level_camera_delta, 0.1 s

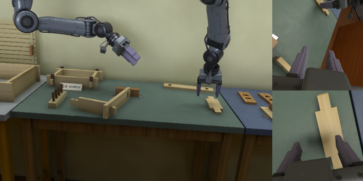R 362 414 1269, 9 94 33, 99 -5 -14, 76. L 13 282 1302, 75 60 -27, 21 -61 -76, 42. Base. Camera 484, 2 31 95, 100 -6 0

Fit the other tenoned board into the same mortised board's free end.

R531503505501495499500 L509494501496491499500 B500500500
